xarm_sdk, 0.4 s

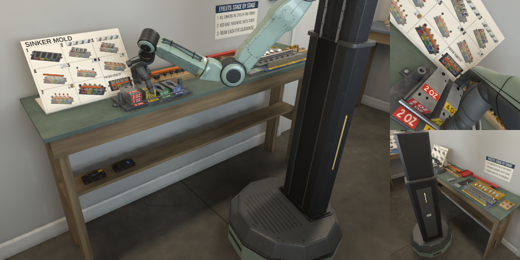R 630 -302 919, -19 -7 -98, 25 -97 2, 105, tips 19 -5 148, 30 120 151, 8 118 150, -14 51 67. Base. Camera 881 979 1420, -31 -81 -49, -93 36 -1
arm.set_servo_cartesian([630.4, -302.1, 918.6, 178.8, 11.5, 14.5])
arm.set_gripper_position(773)
arm.move_thumb(18.9, -4.7, 148.1)
arm.move_index(30.0, 120.4, 150.7)
arm.move_middle(7.8, 117.7, 149.8)
arm.move_ring(-14.3, 51.4, 67.1)
base.move(0.0, 0.0, 0.0)

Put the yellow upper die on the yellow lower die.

arm.set_servo_cartesian([629.8, -301.5, 925.0, 178.8, 11.5, 14.5])
arm.set_gripper_position(783)
arm.move_thumb(18.9, -7.5, 148.0)
arm.move_index(30.1, 122.0, 149.6)
arm.move_middle(7.8, 122.1, 149.7)
arm.move_ring(-14.3, 51.5, 67.0)
